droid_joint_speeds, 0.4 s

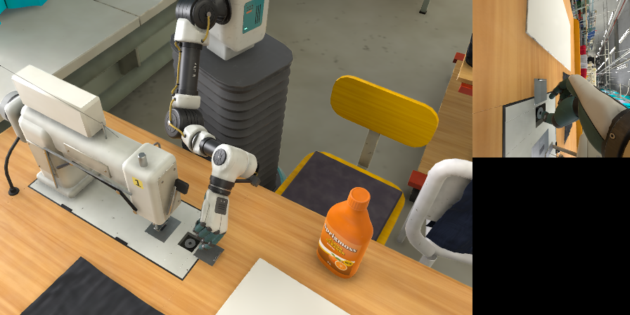R joints 23 30 89 -15 -84 10, 477 -550 31, -26 -51 -82, 88 -47 1, 20, tips 15 22 125, 15 70 125, 6 44 68, -10 40 60, -22 40 54. Torso joints 321. Camera 992 -910 1029, -49 46 -74, 67 74 2

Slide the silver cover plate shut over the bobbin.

[0.45, -0.34, -0.53, -0.33, 0.05, -0.09, 0.80, 0.000, 0.000, 0.000, 0.000, 0.000, 0.000, 0.000, -0.001, 0.007, 0.000, 0.000, 0.007, 0.002, -0.003, 0.008, 0.000]
